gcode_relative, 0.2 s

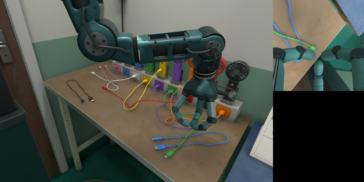R 278 -282 93, -46 -14 -88, -87 -12 47, 14, tips 0 -16 136, 13 8 136, -13 8 136. Base. Camera -111 -419 439, 64 58 -50, 68 -73 1

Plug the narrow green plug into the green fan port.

G91 G1 X-2.0 Y10.0 Z-9.1 A2.3 B-0.9 C-11.2 S14.0
